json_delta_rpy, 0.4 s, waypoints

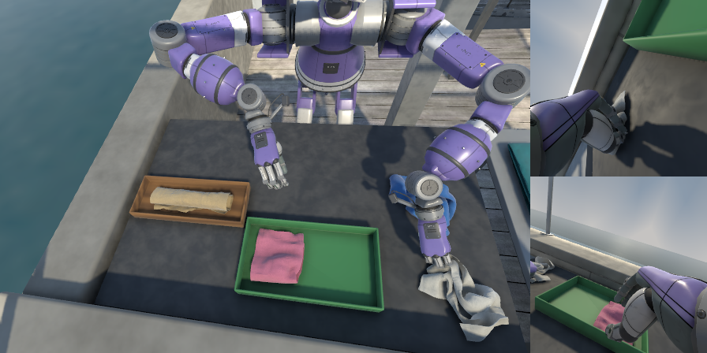R 515 -116 997, 26 36 -89, 95 7 31, 40, tips 15 19 124, 21 74 125, 4 74 125, -12 75 122. L 633 314 821, 12 47 -88, -99 6 -11, 0, tips 16 -46 121, 22 -54 124, 4 -56 124, -13 -52 122. Base. Camera 908 -39 1647, -51 -16 -85, -14 98 -11

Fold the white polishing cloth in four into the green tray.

{"right": {"thumb": {"thumb_x": 0.1, "thumb_y": -0.3, "thumb_z": 0.0}, "index": {"index_x": 0.0, "index_y": -0.5, "index_z": 0.0}, "middle": {"middle_x": 0.0, "middle_y": -0.5, "middle_z": 0.0}, "ring": {"ring_x": 0.1, "ring_y": -0.8, "ring_z": -0.1}}, "left": {"position": {"x": -6.3, "y": -6.9, "z": 22.9}, "rotation": {"roll": -2.8, "pitch": -1.1, "yaw": -0.2}, "thumb": {"thumb_x": 1.7, "thumb_y": -14.3, "thumb_z": -7.2}, "index": {"index_x": -1.8, "index_y": 11.8, "index_z": -5.1}, "middle": {"middle_x": 0.5, "middle_y": 3.2, "middle_z": -1.1}, "ring": {"ring_x": 0.0, "ring_y": -0.5, "ring_z": -0.1}}, "base": {"forward": 0.0, "left": -0.1, "turn_left": 0.0}}
